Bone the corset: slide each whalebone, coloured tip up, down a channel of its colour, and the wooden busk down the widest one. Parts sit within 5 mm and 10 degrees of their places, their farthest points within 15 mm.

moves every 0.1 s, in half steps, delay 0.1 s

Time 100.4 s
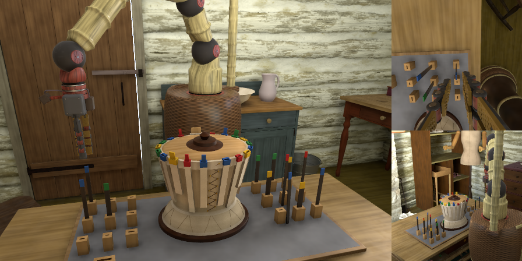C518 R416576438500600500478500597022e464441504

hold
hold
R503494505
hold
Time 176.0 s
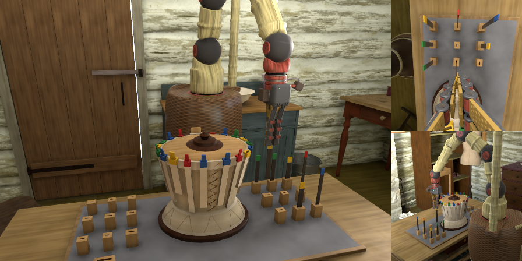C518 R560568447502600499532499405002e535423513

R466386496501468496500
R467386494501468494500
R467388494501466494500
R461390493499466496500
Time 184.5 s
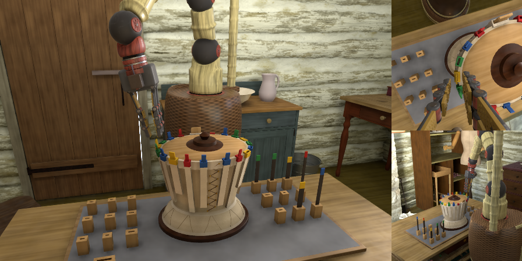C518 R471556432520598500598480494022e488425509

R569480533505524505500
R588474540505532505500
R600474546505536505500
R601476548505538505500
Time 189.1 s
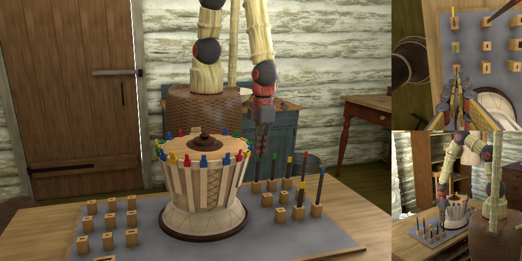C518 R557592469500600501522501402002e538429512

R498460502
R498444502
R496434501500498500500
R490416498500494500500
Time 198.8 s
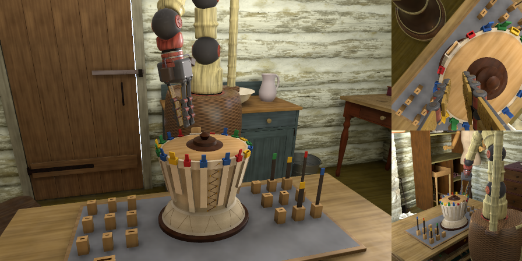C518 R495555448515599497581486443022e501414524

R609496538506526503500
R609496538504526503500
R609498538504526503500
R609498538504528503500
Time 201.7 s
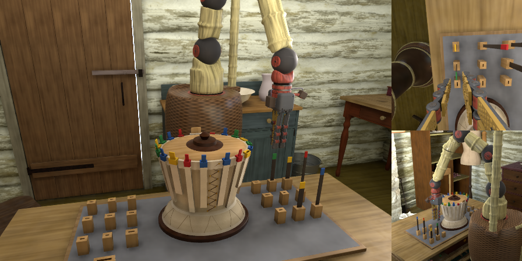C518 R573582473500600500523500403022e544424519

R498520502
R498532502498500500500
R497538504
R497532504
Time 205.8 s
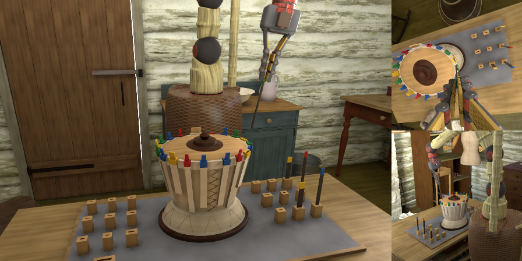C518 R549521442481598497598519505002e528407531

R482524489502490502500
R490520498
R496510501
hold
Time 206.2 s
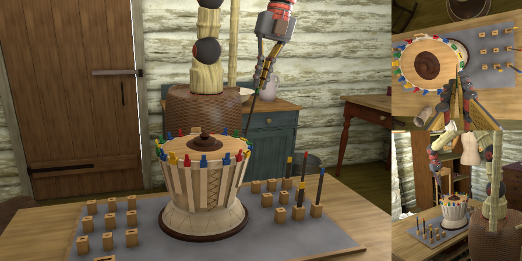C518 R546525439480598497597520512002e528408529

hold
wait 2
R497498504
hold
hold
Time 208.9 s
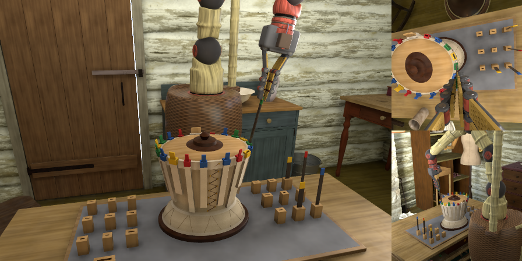C518 R550533440480598497597521512002e531411526

R493510503
R491524503
R488546500
R484562499
R482572499
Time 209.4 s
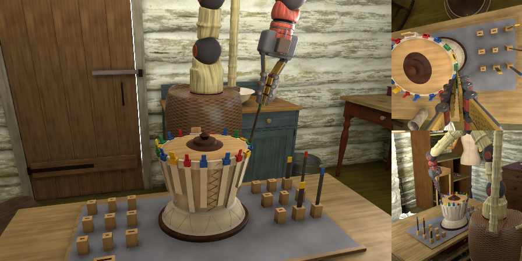C518 R549539440480598496597521512002e531413522

R480574500
R480576500
R482572501
R484562501
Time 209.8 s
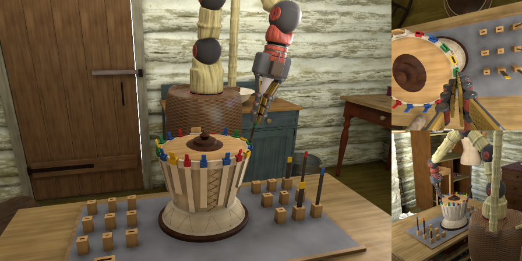C518 R546552439480598497597521512002e532417517

R487548502
R489530502
R493516503
R495508503
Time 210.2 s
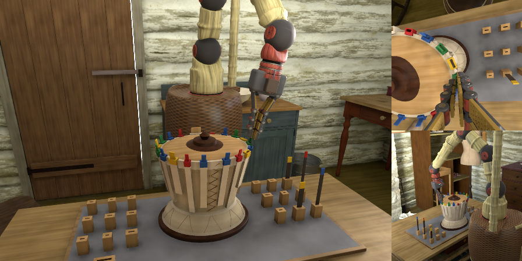C518 R544562439480598496597521512002e533421512

R495506503
R496506501
R496508501
hold
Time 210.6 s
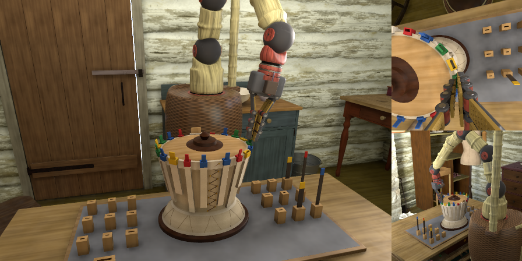C518 R544563439480598496597520512002e533421512

hold
R496506501500500500511
R495502503
hold
hold
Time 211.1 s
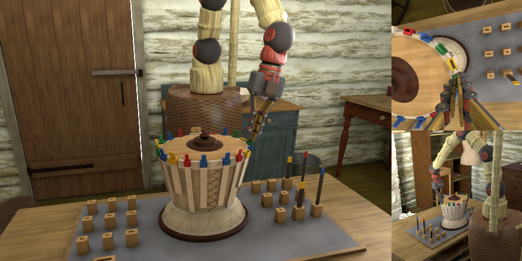C518 R544563439480598496597521511002e533421512

hold
R498496502500500500518
R502480502
R506466503
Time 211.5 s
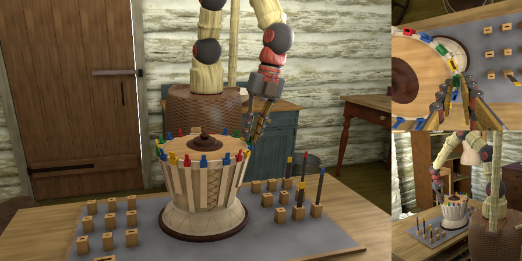C518 R543564439480598496597521511020e533421512

R508458503
R510456504500502500500
R514470498498510498500
R521486496496520497500
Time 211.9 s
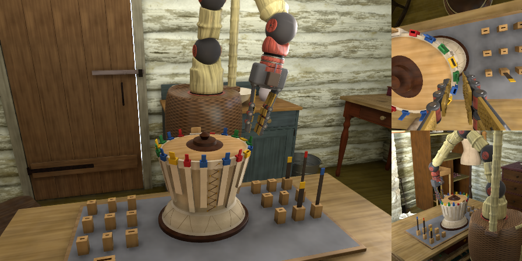C518 R545556439480598496597521511022e533418516

R532498493497530495500
R542498491495536493500
R544500492495538493500
R542502491493538493500
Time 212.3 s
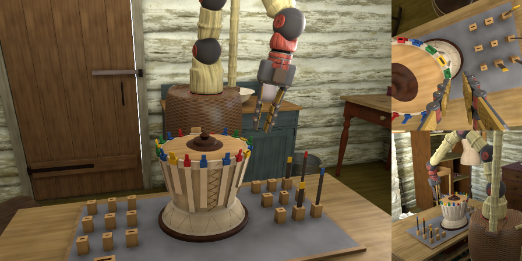C518 R552555438482598497598518492022e535419514

R538512494493538493500
R536518494495538493500
R531526495495538493500
R528530493495538493500
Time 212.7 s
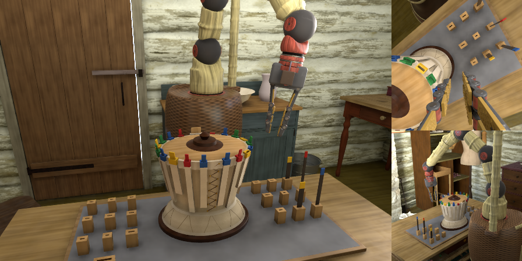C518 R560557436486599498593513464022e538422512

R527532495495538493500
R527532495497538493500
R529532495497538493500
R529532495497538493500
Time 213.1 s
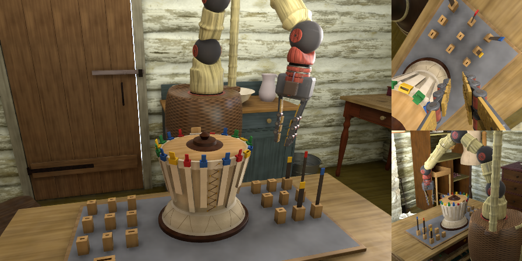C518 R567565434489599499579508440022e541427507

R529534495497538491500
R527532495497538491500
R527532495497538493500
R527532495497538493500
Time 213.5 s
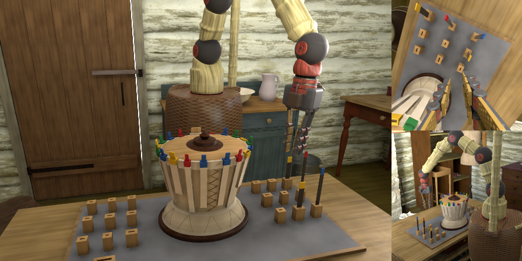C518 R573572433494600500560503420022e545432503

R527532495499538494500
R527532495499538494500
R525530494499534494500
R519528497499526496500
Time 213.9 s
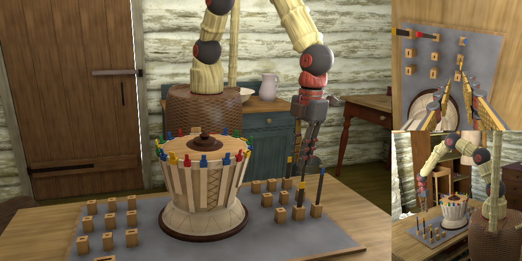C518 R580580431497600500536501407022e548437499

R510528500501516496500
R504526501500508498500
R498516502
R498502500
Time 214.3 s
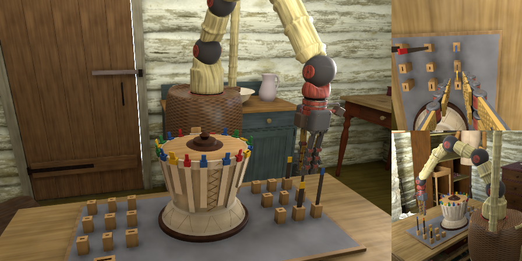C518 R583586430499600501523501403022e550442496

hold
hold
hold
R498506502500500500491
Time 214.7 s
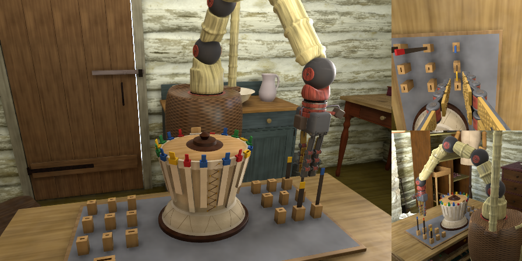C518 R583587430500600500523500403022e550442496

R498516502
R498530502
R498538500
R498536500
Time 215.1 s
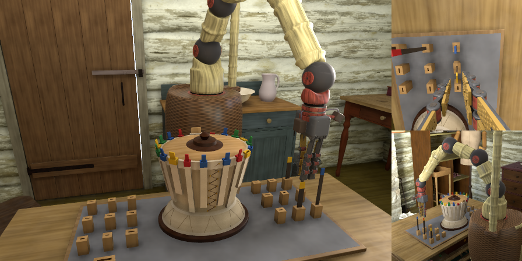C518 R583591430499600500523501403019e551445494

R498526502498500498487
R495514503
R495506503
hold
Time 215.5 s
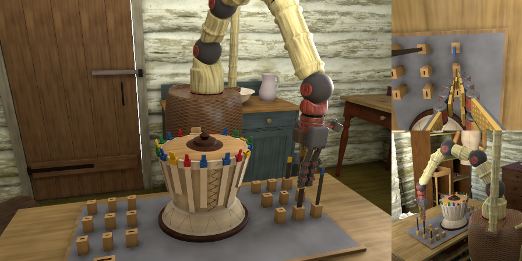C518 R583597430500600500522500403003e552448492

hold
hold
hold
R498498502
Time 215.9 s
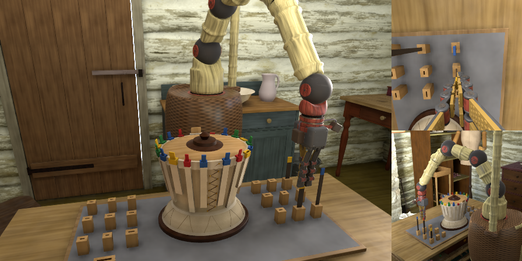C518 R583597430500600500522500403002e552449492

R498492502
R498478502
R498460502
R498444502
R496434501
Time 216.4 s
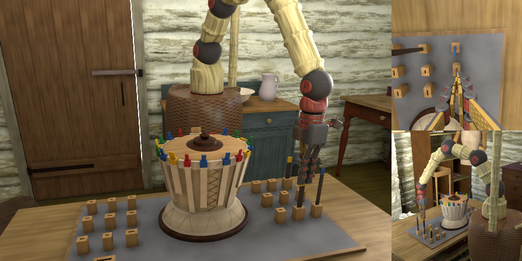C518 R583592430500600500523500403002e551444495

R490416498500496502500
R480402497501490504500
R465394492503480505500
R451394487505472507500
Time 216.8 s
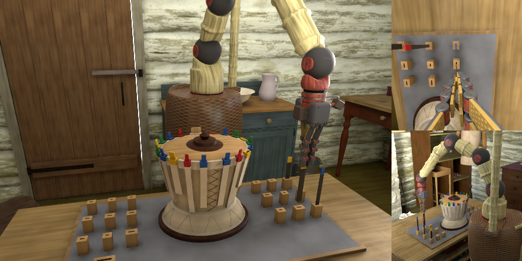C518 R581578430499600499526499403002e548436500

R446394486507468507500
R444394486506466509500
R446396486506466509500
R445394488506466509500
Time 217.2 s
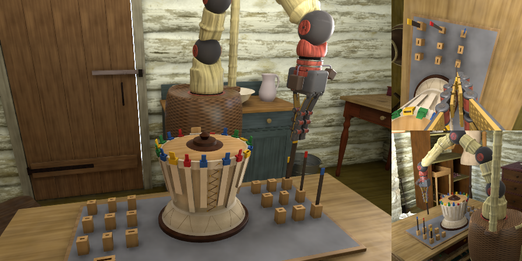C518 R570554427494600502548505413002e539425507

R445394488507466507500
R441394488507466507500
R431408486509466508500
R422426482509466508500
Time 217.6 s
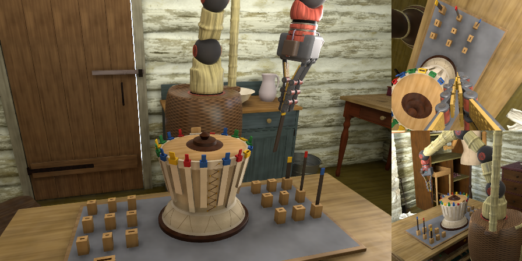C518 R560535425489599504565510425002e535420511

R416464483509470508500
R419494486507476505500
R442520494505484505500
R467526500
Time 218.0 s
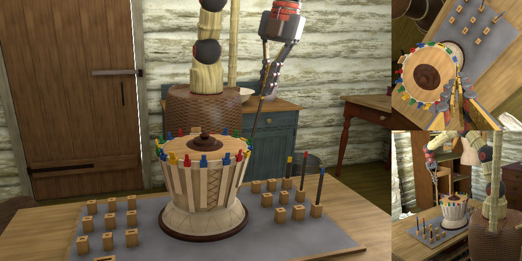C518 R544526421484598507579517441002e529418510

R489518504500498502500
hold
hold
hold
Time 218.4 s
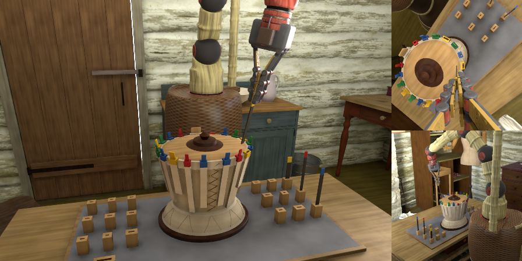C518 R540531421482598507581519444002e528419509

hold
hold
R500498500
R504500501
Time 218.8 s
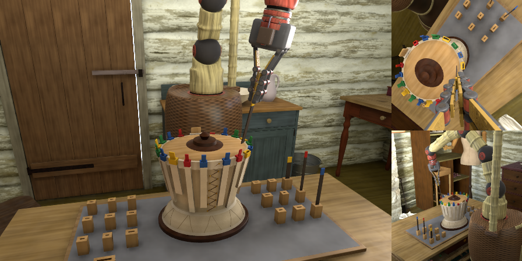C518 R540531421482598507581519444002e529419509

R506502499
R506504499
R507504497
R507504497
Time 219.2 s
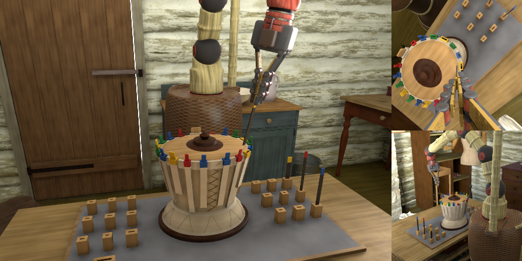C518 R541532420482598507581519444002e529420508

R506504499
R506504499
R506502499
R506502499
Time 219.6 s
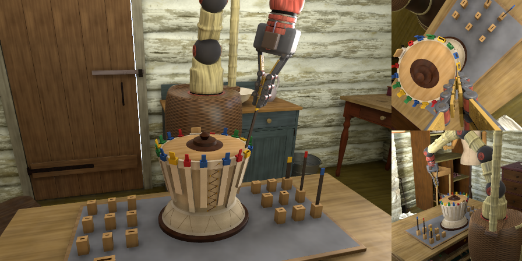C518 R543533419482598507581519444002e530421507

R504504499
R504506499
R502506500
R500506502
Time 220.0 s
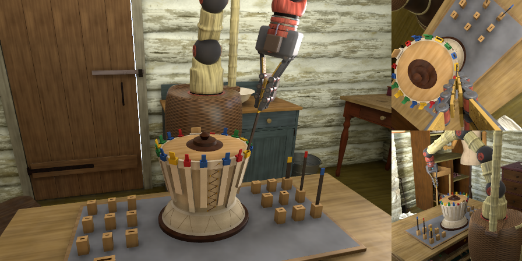C518 R544535418482598507581519444002e531422506

R497508504
R497508504
R497508504
R497506504502498500500
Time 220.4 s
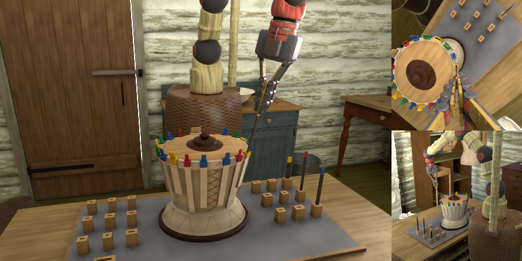C518 R543537418482598507581519444002e531422505

R497506504
R497502504500500500500
hold
hold
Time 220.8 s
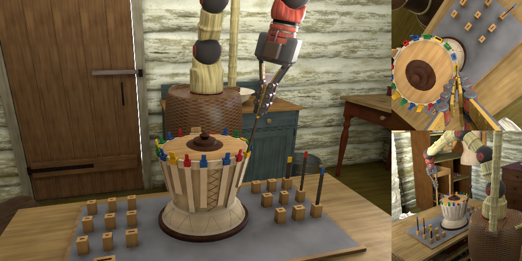C518 R543538419482598508581519445002e531423504

hold
R497510504
R495526503
R489550506
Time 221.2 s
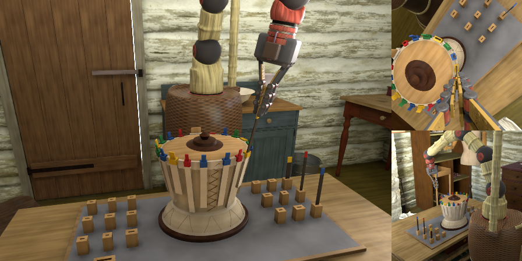C518 R543539419482598508581519444002e531423504

R486568508
R484578509
R484578509
R484568509
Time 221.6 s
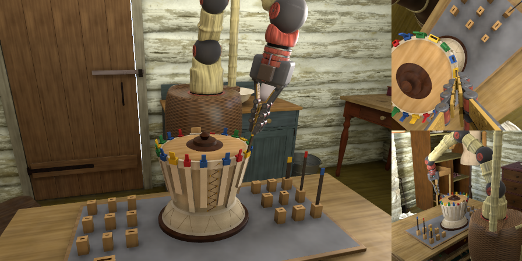C518 R541553420482598508581519444002e531427500

R488552508
R491532506
R495518505
R497510504
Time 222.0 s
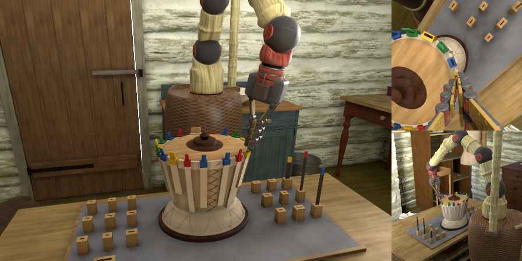C518 R539562420482598508581519444002e531431497

R497506504
R497504504
R497504504
hold
